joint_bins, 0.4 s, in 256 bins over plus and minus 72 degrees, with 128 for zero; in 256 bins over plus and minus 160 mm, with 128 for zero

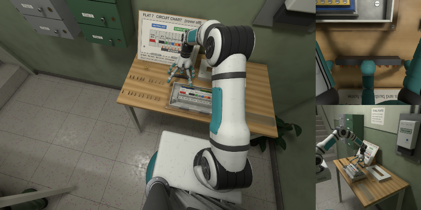R joints -17 49 80 5 66 -22, 596 182 35, -27 0 -96, 78 58 -22, 139, tips 0 -124 124, 112 -36 129, 52 71 147, 12 -17 93, -84 -27 147. Torso joints 685. Base. Camera 4 202 760, 43 10 -90, 23 -97 0

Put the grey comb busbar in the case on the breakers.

128 130 127 128 128 128 224 128 128 128 128 128 128 128 128 128 128 128 128 128 128 128 128 128 128 128
